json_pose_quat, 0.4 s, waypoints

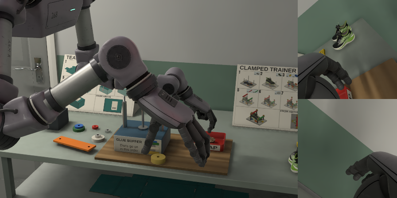R 487 -386 390, 0 0 -100, 100 0 0, 96, tips 15 -12 123, 26 105 124, 5 106 125, -16 106 122, -40 102 103. L 451 350 129, 0 1 -100, -99 -15 0, 60, tips 15 -9 124, 24 -84 125, 5 -85 126, -11 -40 66, -27 -38 59. Base. Camera 621 -1122 763, -23 92 -33, 97 24 0
{"right": {"position": [0.487, -0.386, 0.390], "rotation": [0.000, -0.707, -0.707, 0.000], "gripper": 0.096, "thumb": [0.015, -0.012, 0.123], "index": [0.026, 0.105, 0.124], "middle": [0.005, 0.106, 0.125], "ring": [-0.016, 0.106, 0.122], "little": [-0.040, 0.102, 0.103]}, "left": {"position": [0.451, 0.350, 0.129], "rotation": [0.002, -0.759, 0.651, 0.004], "gripper": 0.060, "thumb": [0.015, -0.009, 0.124], "index": [0.024, -0.084, 0.125], "middle": [0.005, -0.085, 0.126], "ring": [-0.011, -0.040, 0.066], "little": [-0.027, -0.038, 0.059]}, "base": [0.000, 0.000, 0.000]}

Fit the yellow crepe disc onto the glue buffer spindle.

{"left": {"position": [0.434, 0.274, 0.099], "rotation": [-0.002, -0.558, 0.830, 0.001], "gripper": 0.061, "index": [0.023, -0.084, 0.125]}}
